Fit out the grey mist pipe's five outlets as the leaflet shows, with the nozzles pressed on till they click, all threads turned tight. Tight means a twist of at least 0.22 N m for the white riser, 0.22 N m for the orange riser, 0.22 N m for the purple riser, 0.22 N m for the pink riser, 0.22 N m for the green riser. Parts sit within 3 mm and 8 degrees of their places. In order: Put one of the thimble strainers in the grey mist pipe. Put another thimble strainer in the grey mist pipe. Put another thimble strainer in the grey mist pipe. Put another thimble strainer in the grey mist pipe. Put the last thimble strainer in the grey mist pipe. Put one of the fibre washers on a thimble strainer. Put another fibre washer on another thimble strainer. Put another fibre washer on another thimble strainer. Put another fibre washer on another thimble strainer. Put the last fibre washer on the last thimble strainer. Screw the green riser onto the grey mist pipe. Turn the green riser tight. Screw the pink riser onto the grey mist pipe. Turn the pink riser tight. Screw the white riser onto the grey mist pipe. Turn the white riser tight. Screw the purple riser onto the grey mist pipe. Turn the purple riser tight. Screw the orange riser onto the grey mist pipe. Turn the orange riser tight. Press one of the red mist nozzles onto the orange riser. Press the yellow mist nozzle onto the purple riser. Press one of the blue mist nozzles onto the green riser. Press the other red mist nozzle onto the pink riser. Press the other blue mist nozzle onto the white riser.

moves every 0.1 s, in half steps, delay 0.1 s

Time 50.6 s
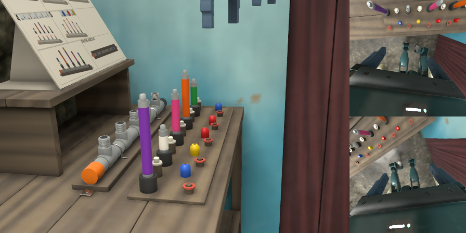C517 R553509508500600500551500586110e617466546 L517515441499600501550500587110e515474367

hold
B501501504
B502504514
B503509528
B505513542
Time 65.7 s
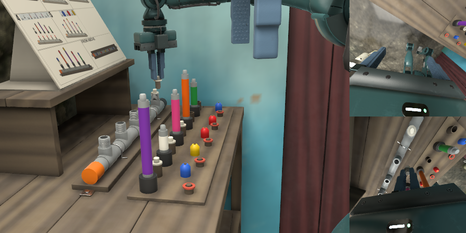C517 R480558522501600500587499549011e553498533 L515515351499600500497500600110e556479292

R472530495
R487526499
R498516500
hold
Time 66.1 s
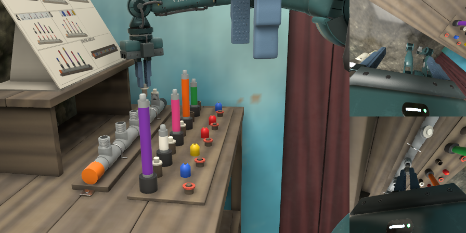C517 R472563520501600500587499549011e546499529 L515515351499600500497500600110e556479292

R500502502
R500502500
hold
hold
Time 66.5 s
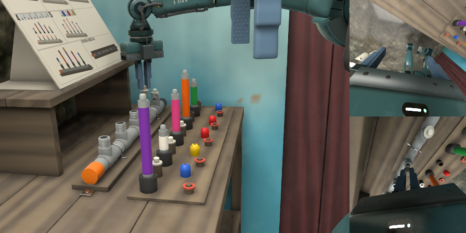C517 R472564521501600500587499549011e546500529 L515515351499600500497500600110e556479292

hold
R500504500
R500510502
R500518502
R500524500
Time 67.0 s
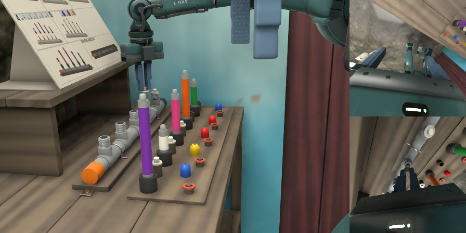C517 R472565521501600500587499549011e546500529 L515515351499600500497500600110e556479292

R500526500
R500526500
R500520500
R500512498
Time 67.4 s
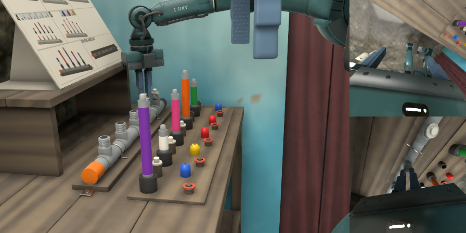C517 R473570521501600500587499549011e546502529 L515515351499600500497500600110e557479292

hold
R500502500
hold
hold
R500500500500500500515
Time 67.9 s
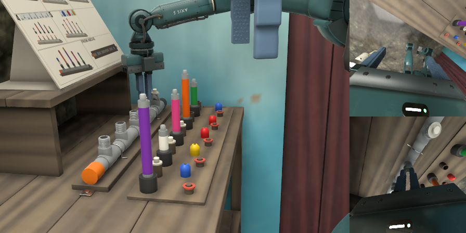C517 R472572521501600500587499549011e545503529 L515515351499600500497500600110e557479292

hold
hold
hold
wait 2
R503480497e504484501
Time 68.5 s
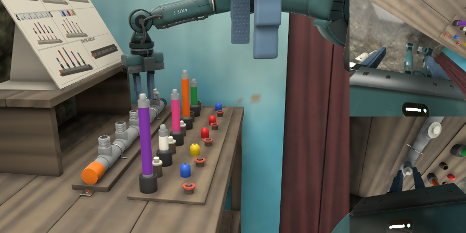C517 R472572521501600500587499549026e545503529 L515515351499600500497500600110e556479292

R508460492
R524452473
R544460452
R561478437500502500500
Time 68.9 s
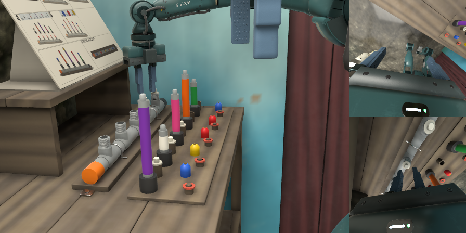C517 R475565518501600500587499550026e548499530 L515515351499600500497500600110e556479292

R571496429
R572516434
R566532444500502498500
R551554458
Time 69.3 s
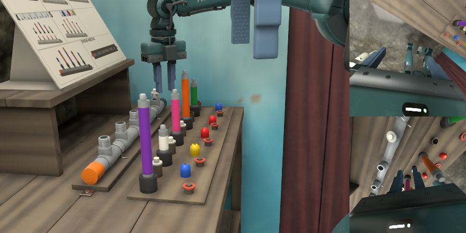C517 R490563503500600501587500549026e557499535 L515515351499600500497500600110e556479292

R532570473
R516566488
R505546495e493506498
R501524498e495496497
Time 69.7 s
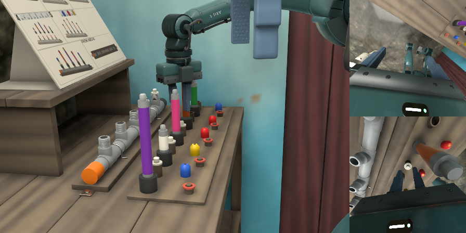C517 R497575497501600501588499548026e558503536 L515515351499600500497500600110e556479292

R500508500e500498500
hold
hold
hold
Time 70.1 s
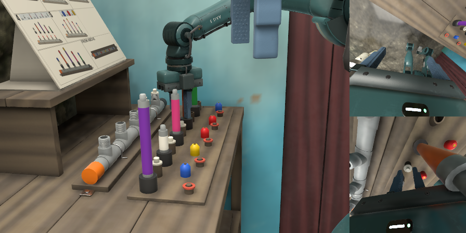C517 R498580497501600501588499548026e557503536 L515515351499600500497500600110e557479292

hold
R500510502
R500518502
R500518502
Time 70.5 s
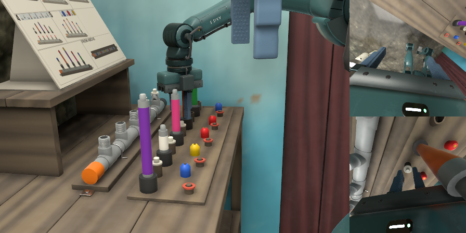C517 R498581497501600500588499548026e557503536 L515515351499600500497500600110e556479292

R500512500
R500506500
hold
hold
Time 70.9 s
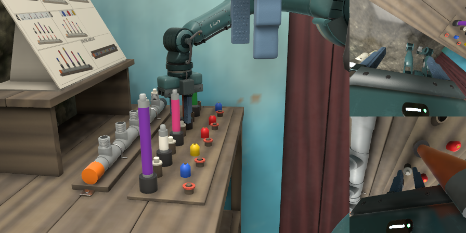C517 R498583497501600500588499548026e557504536 L515515351499600500497500600110e557479292

R500500500498502500483
hold
R500500500500500500500
hold
hold
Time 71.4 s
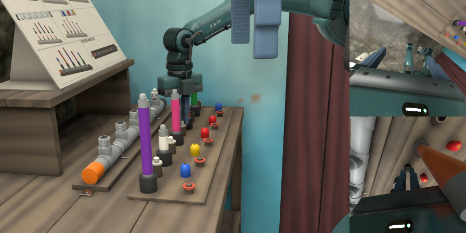C517 R498583497501600500588499548011e557504536 L515515351499600500497500600110e557479292

hold
R500490500
R500478500
R500466500
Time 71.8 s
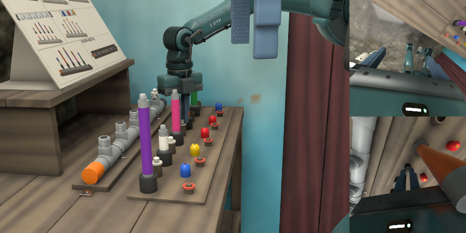C517 R498582497501600500588499548011e557504536 L515515351499600500497500600110e557479292

R498456500
R485444500
R470434497
R450434496
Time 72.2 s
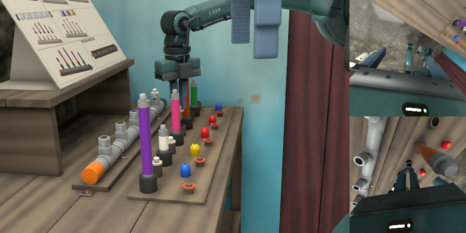C517 R497573497501600500588499548011e558502536 L515515351499600500497500600110e556479292

R433440496e453470469
R421450497e445470460
R417464498
R421486499
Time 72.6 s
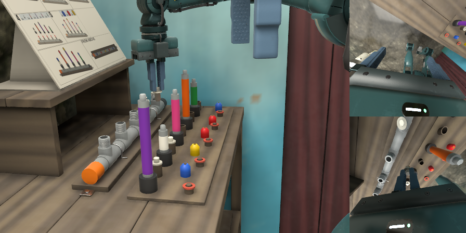C517 R480559496501600500588499548011e549496530 L515515351499600500497500600110e556479292

R432508501
R452524500
R473530501
R490524500
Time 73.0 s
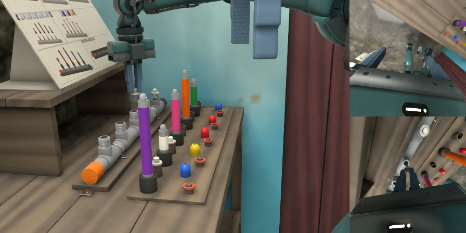C517 R468561496502600500588499548011e538496521 L515515351499600500497500600110e556479292

R498514500
R500508500
hold
hold
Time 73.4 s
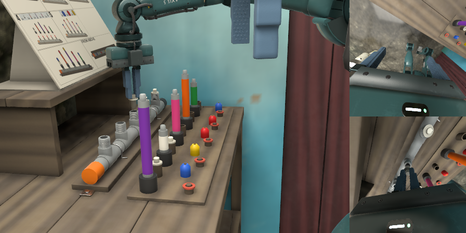C517 R467564496501600500588499548011e537498520 L515515351499600500497500600110e556479292

hold
R500500500
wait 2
R500504502
R499510502
R499518502
R500524500
